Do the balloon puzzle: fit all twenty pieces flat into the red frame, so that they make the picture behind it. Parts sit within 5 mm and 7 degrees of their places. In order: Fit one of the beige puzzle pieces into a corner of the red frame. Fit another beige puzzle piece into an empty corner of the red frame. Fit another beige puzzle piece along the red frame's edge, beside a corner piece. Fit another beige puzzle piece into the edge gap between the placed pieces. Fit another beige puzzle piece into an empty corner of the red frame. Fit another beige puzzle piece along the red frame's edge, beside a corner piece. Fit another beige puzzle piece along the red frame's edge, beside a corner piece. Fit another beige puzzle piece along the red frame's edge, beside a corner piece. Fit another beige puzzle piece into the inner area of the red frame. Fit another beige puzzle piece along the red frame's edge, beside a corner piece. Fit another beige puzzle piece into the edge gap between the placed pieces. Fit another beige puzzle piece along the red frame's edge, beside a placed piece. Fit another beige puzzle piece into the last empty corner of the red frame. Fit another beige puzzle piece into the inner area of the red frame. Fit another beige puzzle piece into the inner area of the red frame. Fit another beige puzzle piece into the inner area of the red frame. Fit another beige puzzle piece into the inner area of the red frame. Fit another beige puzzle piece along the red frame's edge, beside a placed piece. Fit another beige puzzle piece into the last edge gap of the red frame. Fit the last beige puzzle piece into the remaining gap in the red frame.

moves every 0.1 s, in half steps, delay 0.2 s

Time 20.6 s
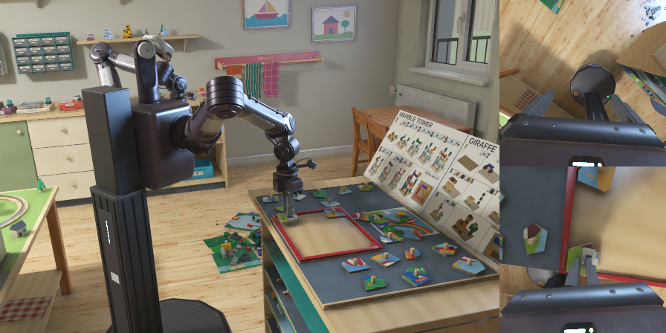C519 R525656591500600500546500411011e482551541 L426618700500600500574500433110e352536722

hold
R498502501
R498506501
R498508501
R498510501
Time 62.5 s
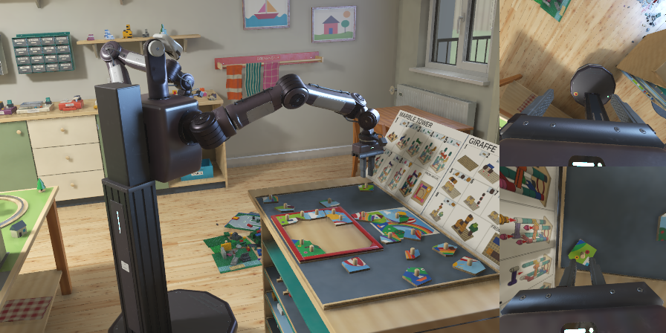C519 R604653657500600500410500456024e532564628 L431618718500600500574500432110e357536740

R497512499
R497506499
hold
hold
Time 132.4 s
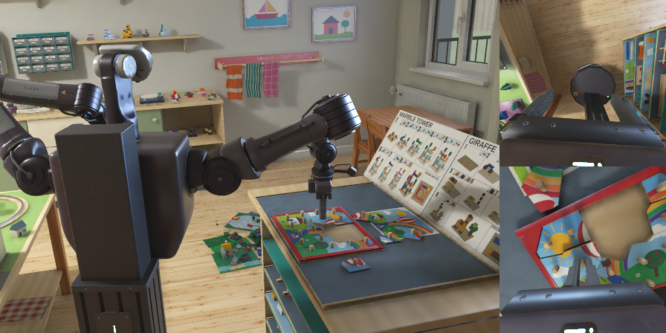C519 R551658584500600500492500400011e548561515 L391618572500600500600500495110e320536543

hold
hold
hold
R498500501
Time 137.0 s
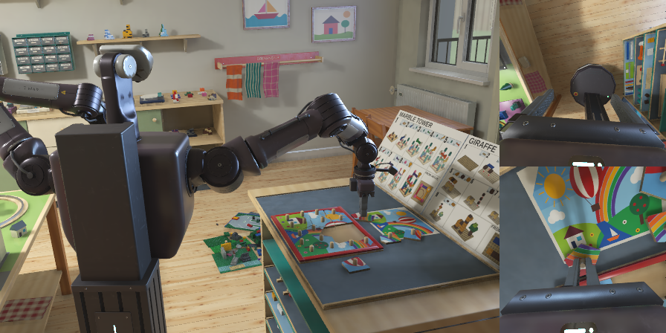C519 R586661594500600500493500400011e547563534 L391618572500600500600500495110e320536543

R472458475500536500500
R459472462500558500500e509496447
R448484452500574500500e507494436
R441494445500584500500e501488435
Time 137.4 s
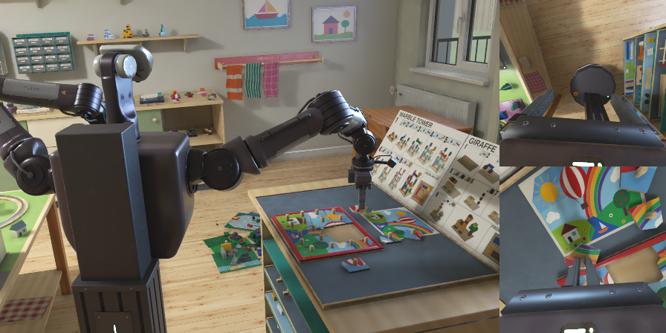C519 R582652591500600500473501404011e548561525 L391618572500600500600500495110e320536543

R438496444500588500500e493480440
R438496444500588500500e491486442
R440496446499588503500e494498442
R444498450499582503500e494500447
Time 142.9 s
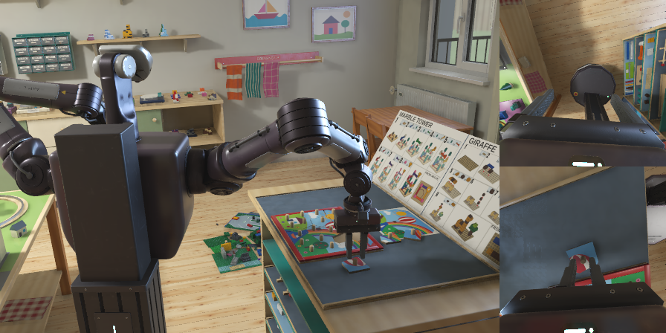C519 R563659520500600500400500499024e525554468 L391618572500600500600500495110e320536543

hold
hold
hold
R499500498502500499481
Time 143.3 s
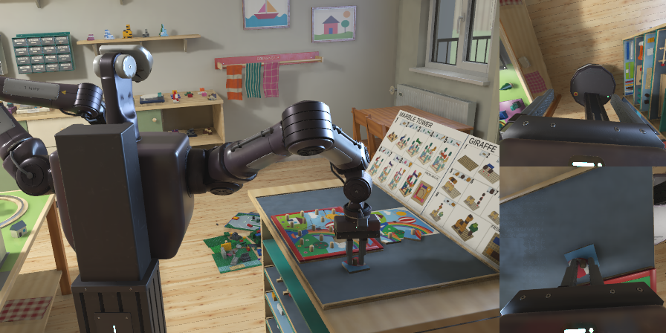C519 R564662520500600500400500499019e526555468 L391618572500600500600500495110e320536543

hold
R499500498
hold
hold
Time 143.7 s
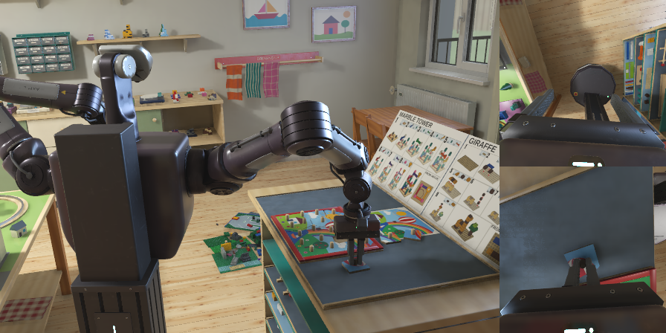C519 R564662520500600501400500499011e525555467 L391618572500600500600500495110e320536543

hold
R499478498
R499458503500498500500
R498454520500482500500
R501460542500464500500
R505474568500444500500
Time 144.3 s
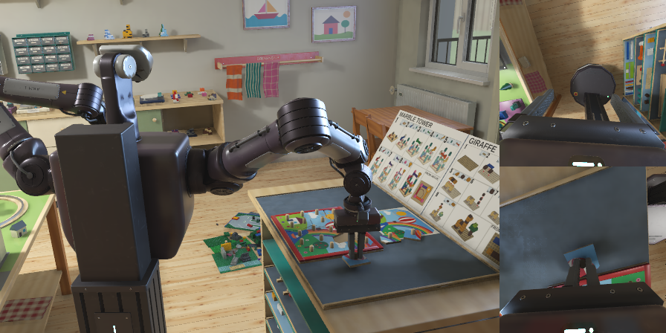C519 R564655522500600501400500493011e524552468 L391618572500600500600500495110e320536543

R510486586500428500500
R510494598499418498500
R511498602499414498500
R509498603502414499500
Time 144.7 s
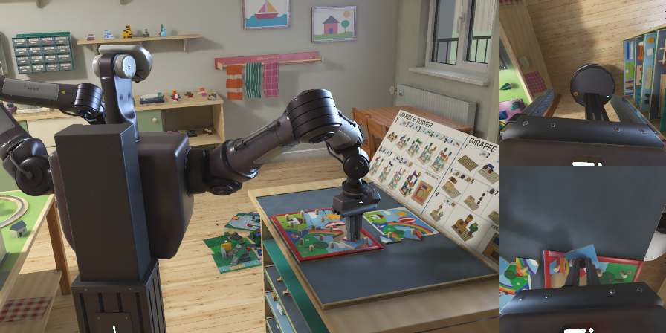C519 R566651540500600500417500445011e533551480 L391618572500600500600500495110e320536543

R510496601503414501500
R509496592502420499500
R507500581502430499500
R505506561500448500500
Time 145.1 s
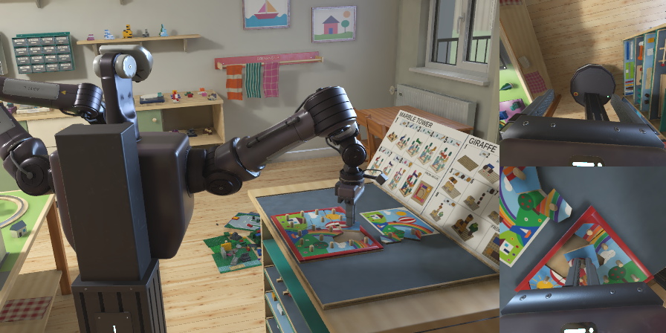C519 R568651563500600500467500406011e543554498 L391618572500600500600500495110e320536543

R503512538500466500500
R500518519502482499500
R499520506
R499514498
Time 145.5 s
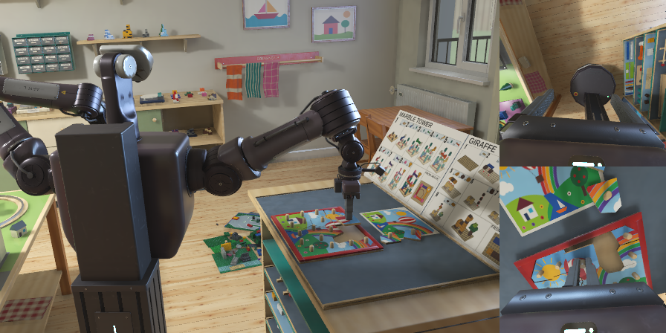C519 R569654573500600500495500400011e546557507 L391618572500600500600500495110e320536543

R498508497
R499504498
R499502498
hold
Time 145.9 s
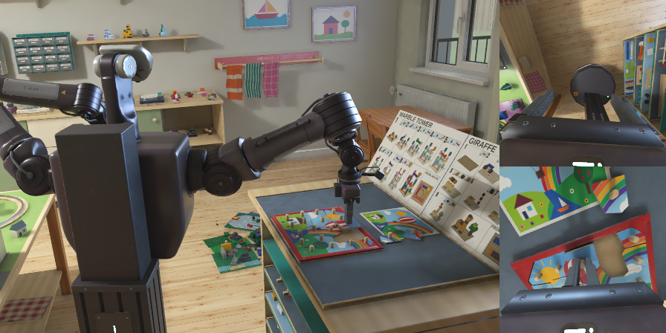C519 R569657573500600500495500400011e547558507 L391618572500600500600500495110e320536543

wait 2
R499500498
R501500497500498500500
R501502497
R499502498
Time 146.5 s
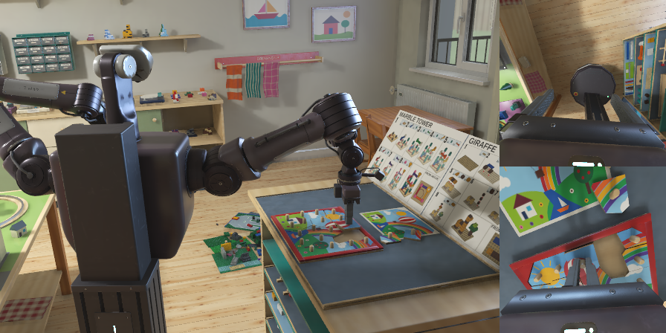C519 R570657573500600500495500400011e547559507 L391618572500600500600500495110e320536543

R497508499
R496512498
R498508497
hold
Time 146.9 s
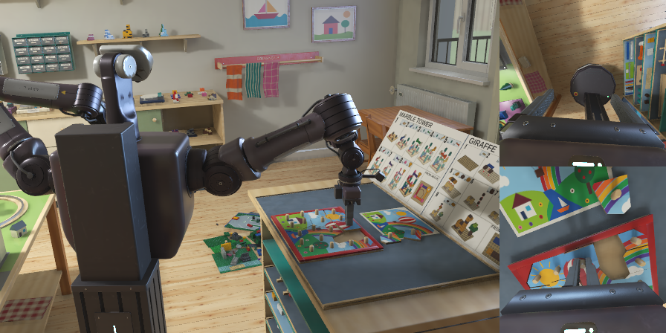C519 R570659573500600500496500400011e547560508 L391618572500600500600500495110e320536543

hold
hold
R500498500
R501500502500500500513
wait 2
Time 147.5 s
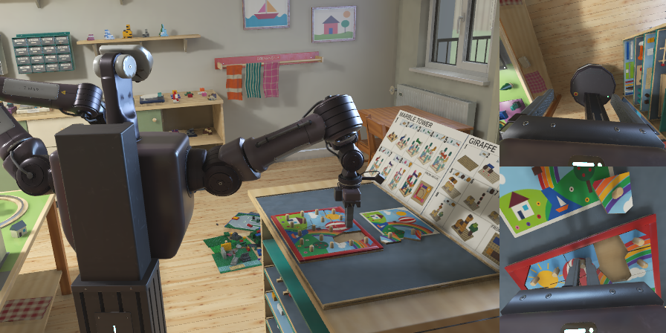C519 R570660573500600500496500400011e548560508 L391618572500600500600500495110e320536543

hold
hold
hold
R497476499
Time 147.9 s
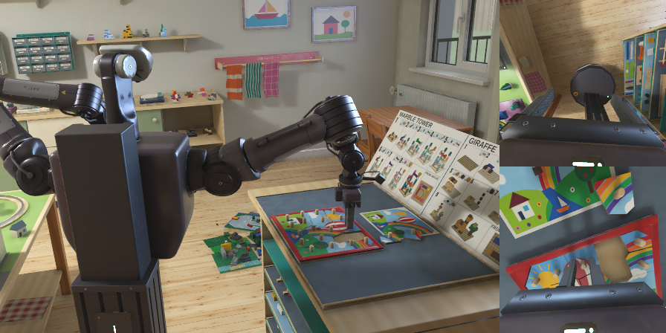C519 R570660573500600500496500400024e548560508 L391618572500600500600500495110e320536543

R502460499
R521466492
R546482483500498500500
R578494474500496500500
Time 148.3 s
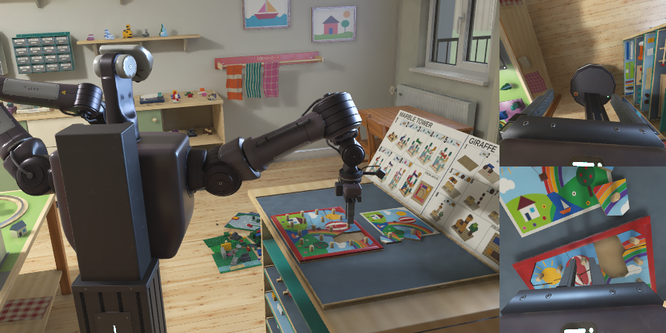C519 R572655573500600500496500400024e547558508 L391618572500600500600500495110e320536543

R601498469500494500500
R610498468500494500500
R610498468501494497500
R601498469501494497500
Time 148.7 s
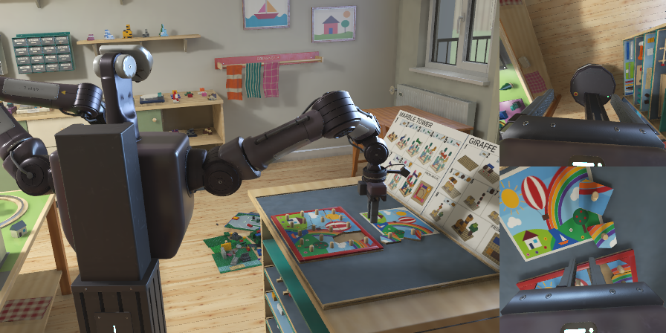C519 R593654567499600500500500400024e547559512 L391618572500600500600500495110e320536543

R588498470
R565496480502498499500
R544498486502498499500
R521506492499498498500
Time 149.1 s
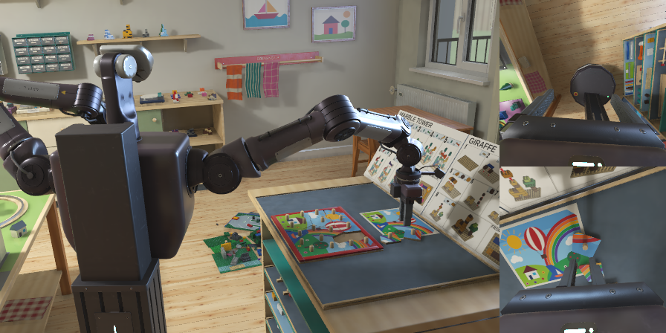C519 R612654561499600500503500400024e549563521 L391618572500600500600500495110e320537543

R504512495
R497512499
R497506499
R498502497
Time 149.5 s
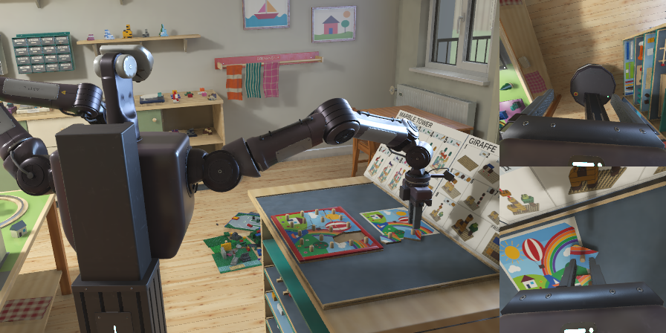C519 R615656560500600500504500400024e550566524 L391618572500600500600500495110e320537543

hold
hold
hold
R496512498
R496522498500500500495
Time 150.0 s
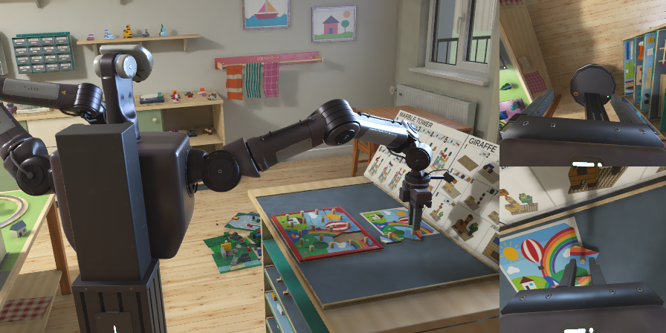C519 R616657560500600500504500400024e550566524 L391618572500600500600500495110e320536543

R498520497
R499510498
R496504498
hold
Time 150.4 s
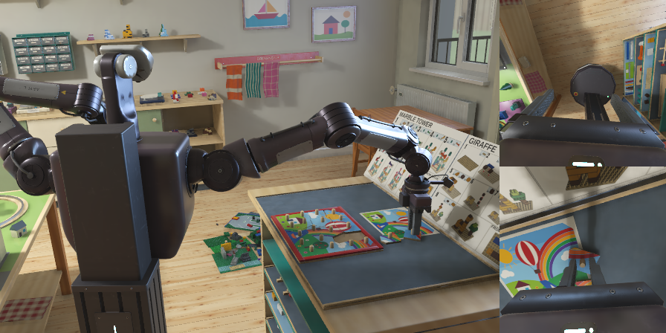C519 R616661560500600500504500400022e551568524 L391618572500600500600500495110e320536543

hold
R497496499502500499481
R499498498
R498498497500500500500
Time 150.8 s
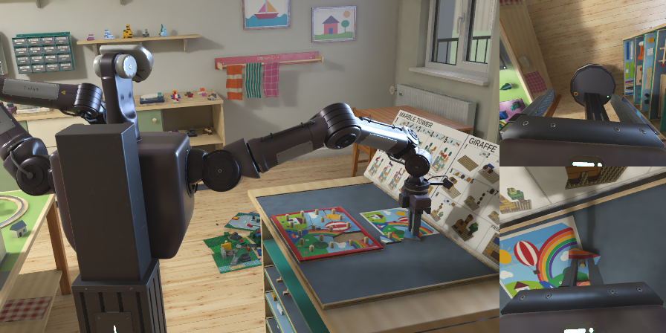C519 R615662560500600500504500400011e551568523 L391618572500600500600500495110e320537543

hold
hold
hold
R496478498
R496456498500504500500
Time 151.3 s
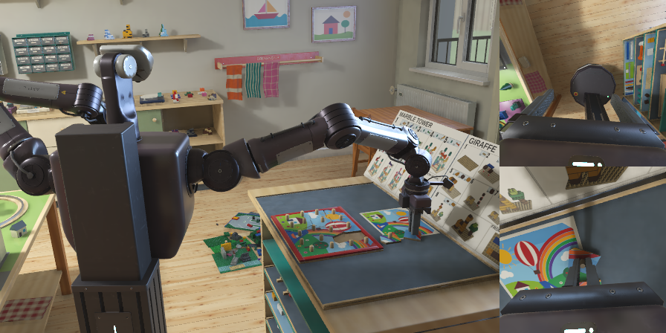C519 R615662560500600500504500400011e551568523 L391618572500600500600500495110e320536543

R486452497500518500500
R475460497500536500500
R465472497500556500500
R456484495500572500500e500494460
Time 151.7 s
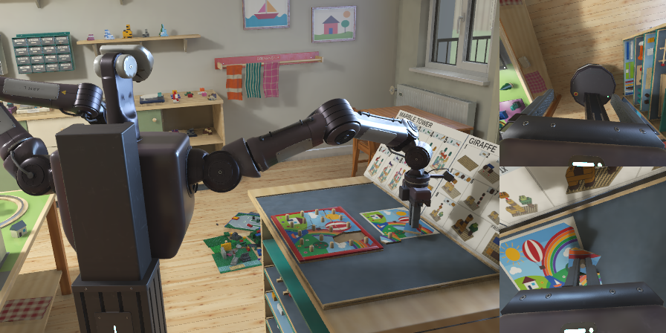C519 R614654560500600500494500400011e549564520 L391618572500600500600500495110e320537543

R450494496500582500500e498494456
R447496496500584500500e494488461
R446498497501586502500e494492464
R447498496501588502500e492490469
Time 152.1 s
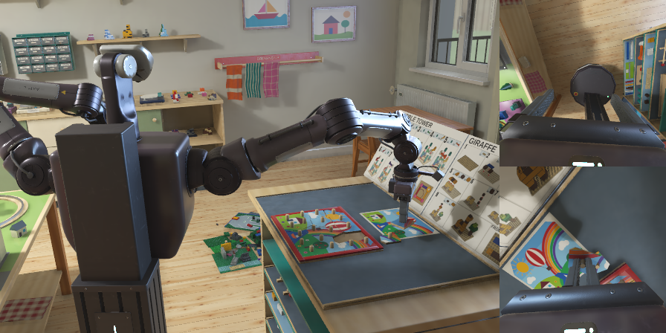C519 R604651560501600500442500419011e549562510 L391618572500600500600500495110e320536543

R447498496500588500500e493494471
R448496497500588500500e493492474
R447498498501588502500e494494475
R448498497501586502500e496500474
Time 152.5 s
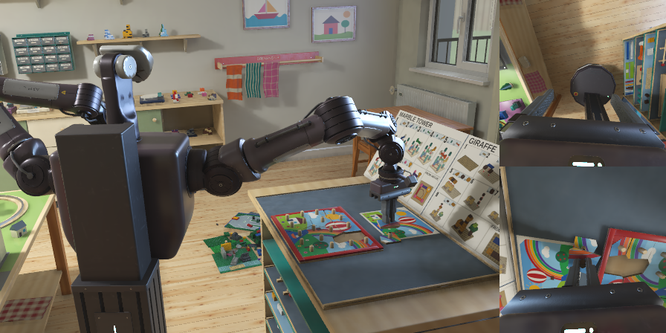C519 R593651560501600500404501472011e547560503 L391618572500600500600500495110e320537543

R447498496500588500500e493496478
R450498496500586500500e493494481
R453498497501580502500e495502482
R458500498501570502500e496500486
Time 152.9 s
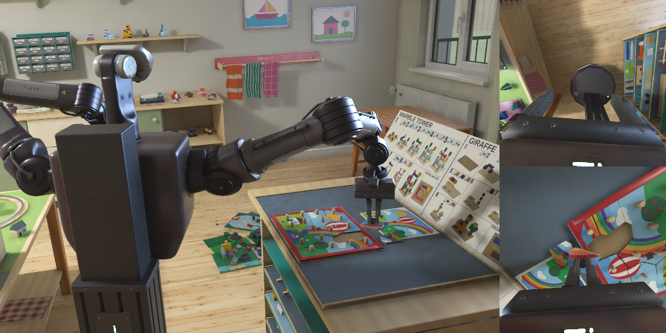C519 R582651559501600500407501537011e545558497 L391618572500600500600500495110e320536543

R467506497500554500500e495492496
R477512498500536500500e498496501
R487518499501518502500
R497520499
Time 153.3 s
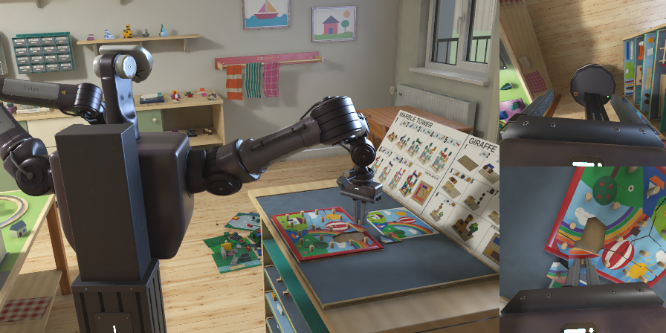C519 R574652559500600500434500575011e544558495 L391618572500600500600500495110e320536543

R499516498
R499510498
R499504498
hold
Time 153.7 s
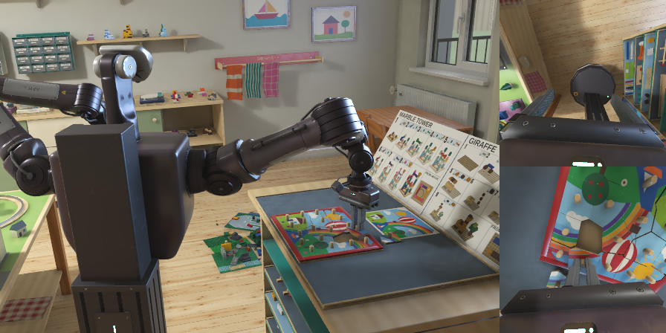C519 R573657559500600500438499578011e545559495 L391618572500600500600500495110e320537543

hold
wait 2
R496500498
R496502498
R499502498
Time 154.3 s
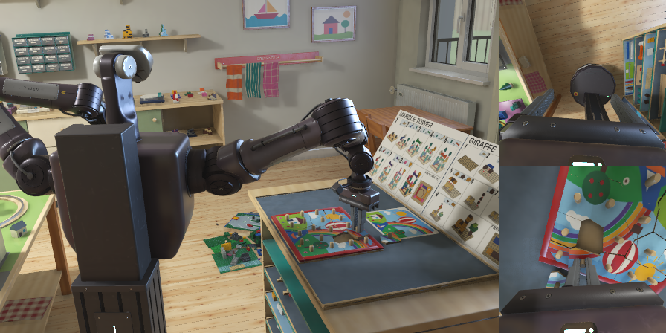C519 R573657559500600500437499578011e545559495 L391618572500600500600500495110e320537543

R499504498
R499508498
R497510499499500498500
R497508499
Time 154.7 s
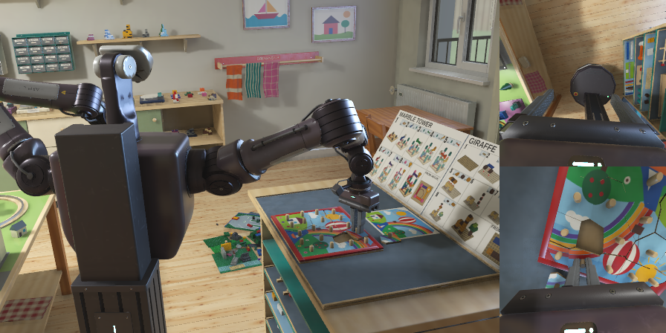C519 R573659559500600500437499578011e545560496 L391618572500600500600500495110e320537543

hold
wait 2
R499498498
R499500498500500500513
hold
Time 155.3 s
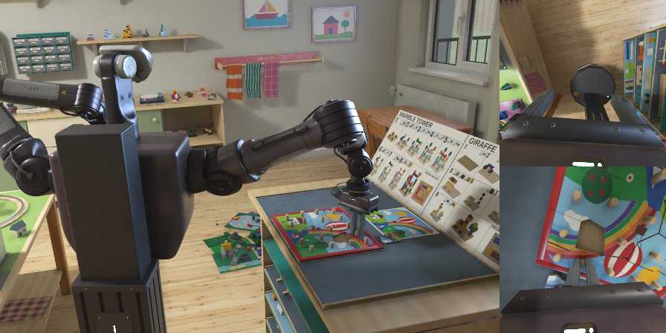C519 R573660559500600500437500578011e546560496 L391618572500600500600500495110e320537543

R499500498
hold
hold
hold
R499476498
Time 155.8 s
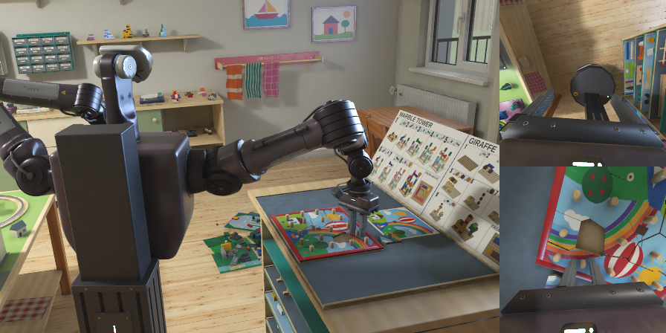C519 R574660559500600500437500578024e546561496 L391618572500600500600500495110e320537543

R505458497
R542466492500502500500
R585482488500504500500
R605494485500504500500
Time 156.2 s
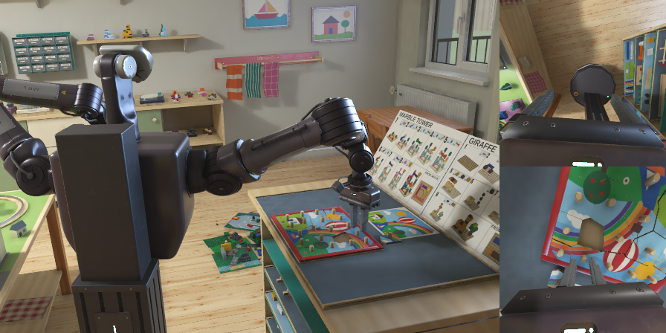C519 R578654559500600500438500578024e545559496 L391618572500600500600500495110e320537543

R597500485500504500500
R557508490
R518512495
R499510498
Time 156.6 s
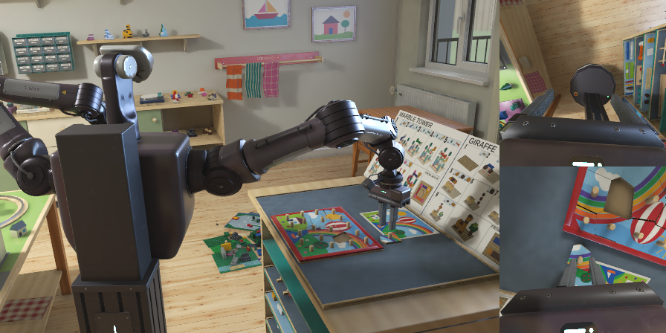C519 R597655556499600500440500580024e548563504 L392618572500600500600500495110e320537543

R496506498
hold
hold
hold
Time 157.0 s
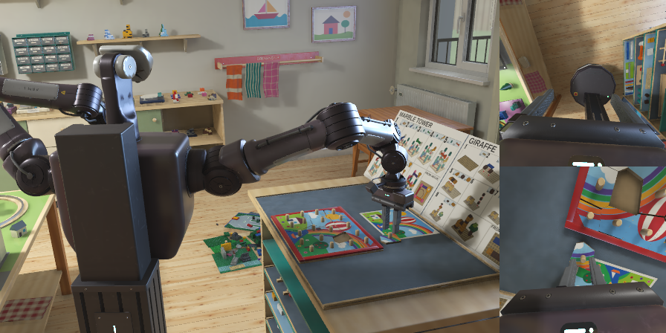C519 R597657556500600500440500580024e549563504 L391618572500600500600500495110e320537543

hold
R497512499
R499524498502500499495
R499522498
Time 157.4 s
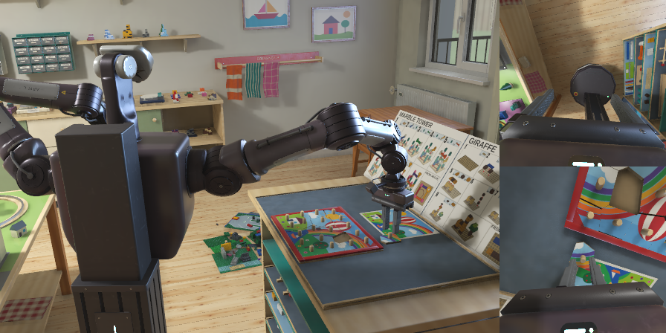C519 R597658556500600500440500580024e549564504 L391618572500600500600500495110e320537543

R498510497
hold
hold
R499498498
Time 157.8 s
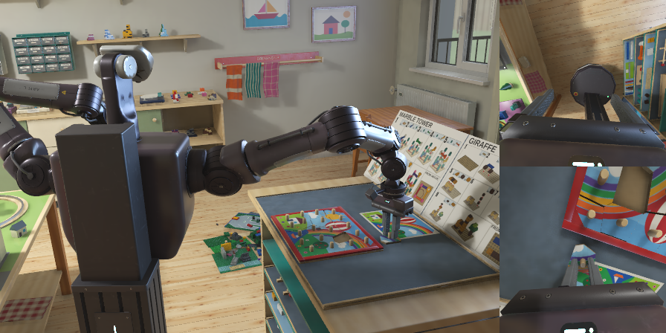C519 R597662556500600500440500580019e549565504 L391618572500600500600500495110e320537543

R499500498500500500481
hold
hold
hold
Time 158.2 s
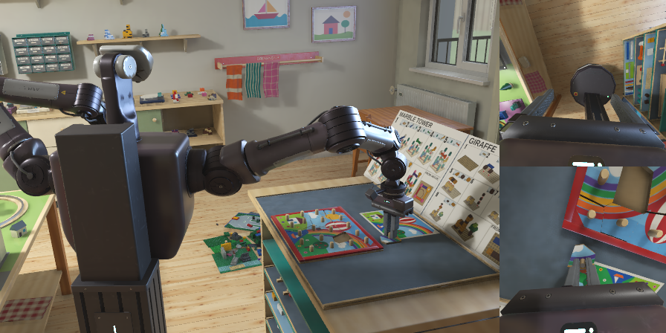C519 R597662556500600500440500580011e549565504 L391618572500600500600500495110e320537543

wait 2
R497478499
R494458499
R475452497500498500500
R448460497500494500500
R421472498500490500500
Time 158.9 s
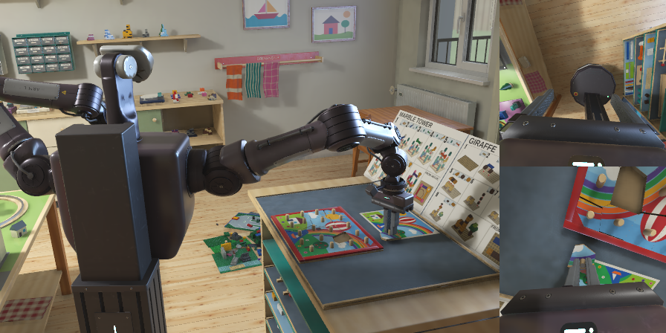C519 R596656556500600500440500580011e548562502 L391618572500600500600500495110e320537543

R397484499500486500500e477472460
R387492498500486500500e476476463
R392498498501486502500
R418506498501488502500
